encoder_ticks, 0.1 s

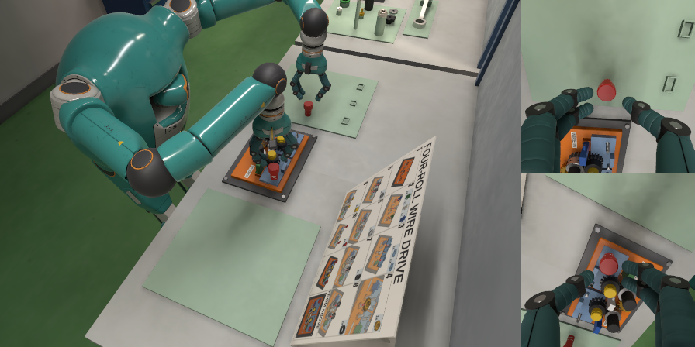R joints 105 49 -61 95 93 -101 -138, 504 -86 108, 0 0 -100, -88 -47 -1, 35, tips 0 -27 145, 12 25 146, -12 25 147. L joints 100 71 -66 104 -83 93 57, 496 223 81, -1 0 -100, 100 2 -1, 36, tips 0 27 146, 12 -27 146, -12 -26 147. Torso joints 423. Base. Camera 768 -661 786, -31 57 -76, 91 41 -6
3239,2602,1356,3129,3107,896,475,35,0,-27,145,12,25,146,-12,25,147,3186,2853,1293,3230,1104,3109,2700,36,0,27,146,12,-27,146,-12,-26,147,423,0,0,2048

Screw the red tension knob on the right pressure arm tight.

3218,2602,1340,3139,3090,922,477,35,0,-27,145,12,25,146,-12,25,146,3171,2852,1268,3240,1086,3076,2703,37,0,27,146,12,-27,146,-12,-26,147,423,0,0,2048
